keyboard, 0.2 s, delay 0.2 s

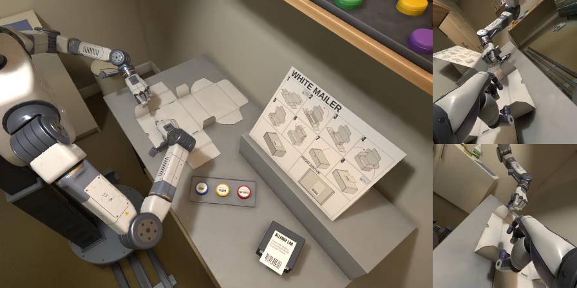R -213 926 672, -17 95 28, -50 -33 80, 25, tips 16 20 105, 16 78 108, 6 43 75, -10 41 66, -22 40 59. L -327 926 840, 20 95 -26, -56 33 76, 25, tips 15 -21 105, 16 -78 108, 6 -44 74, -10 -40 66, -22 -39 59. Base. Camera 997, 0 82 57, 100 0 0

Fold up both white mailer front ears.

R> a6 f14 w15 i2 e5 j1 z5 thumb 0 -2 1 L> d11 f14 s12 k1 q5 l1 z5 thumb 1 2 1
